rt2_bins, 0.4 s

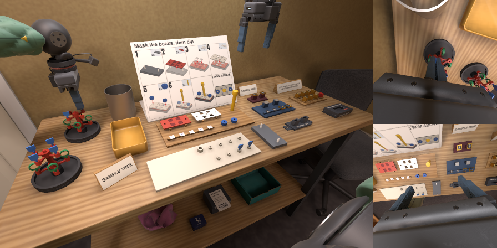R 574 -547 266, 0 0 -100, 0 -100 0, 110. L 761 27 101, 0 0 -100, -100 8 0, 2. Camera 137 -46 390, 71 -39 -58, -48 -88 0

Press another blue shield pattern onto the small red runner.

0 128 128 128 128 128 128 0 128 128 121 128 128 128 255
